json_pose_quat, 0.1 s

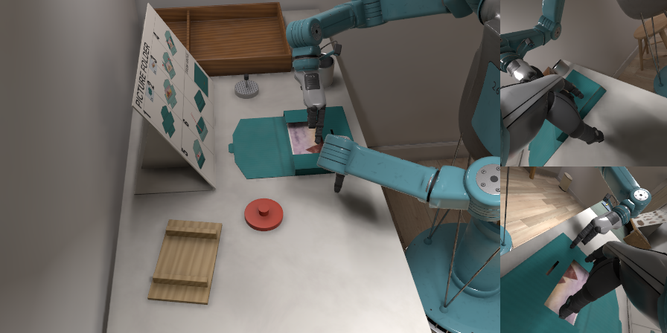R 507 -222 62, 1 2 -100, 22 98 2, 72, tips 16 -13 123, 15 104 124, 6 45 78. L 500 -83 29, -6 -14 -99, 44 88 -15, 55, tips 15 0 125, 15 -94 125, 6 -44 74. Base. Camera 955 696 931, -21 -68 -71, -95 31 -2
{"right": {"position": [0.507, -0.222, 0.062], "rotation": [0.002, 0.109, 0.994, 0.008], "gripper": 0.072, "thumb": [0.016, -0.013, 0.123], "index": [0.015, 0.104, 0.124], "middle": [0.006, 0.045, 0.078]}, "left": {"position": [0.500, -0.083, 0.029], "rotation": [0.016, -0.229, -0.971, 0.074], "gripper": 0.055, "thumb": [0.015, 0.000, 0.125], "index": [0.015, -0.094, 0.125], "middle": [0.006, -0.044, 0.074]}, "base": [0.000, 0.000, 0.000]}

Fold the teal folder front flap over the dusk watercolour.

{"right": {"position": [0.509, -0.223, 0.062], "rotation": [0.002, 0.113, 0.994, 0.008], "gripper": 0.069, "thumb": [0.015, -0.010, 0.124], "index": [0.015, 0.101, 0.125], "middle": [0.006, 0.043, 0.075]}, "left": {"position": [0.499, -0.083, 0.027], "rotation": [0.015, -0.231, -0.970, 0.067], "gripper": 0.054, "thumb": [0.015, 0.001, 0.124]}}
